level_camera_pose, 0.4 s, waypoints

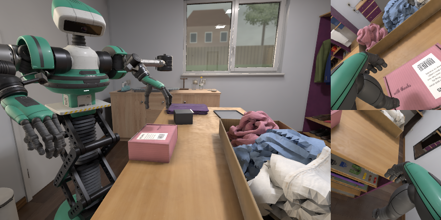R -304 183 418, 0 100 -1, 95 -1 -31, 78, tips 15 0 124, 21 93 126, 4 94 125, -12 94 121, -27 94 107. L -38 149 784, 4 100 -2, -98 5 19, 76, tips 15 -2 125, 21 -93 125, 4 -93 125, -12 -93 121, -27 -94 108. Base. Camera 1131, 0 21 98, 100 1 0
R424546355500600499595499469078t500500500i500500500m500500500r500500500l500500500 L491537446504600498402505519076t500500500i500500500m500500500r500500500l500500500 B500500500

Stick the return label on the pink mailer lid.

R424546355500600499595499469079t500501500l500502500 L492534455504600499402504519077l500499499
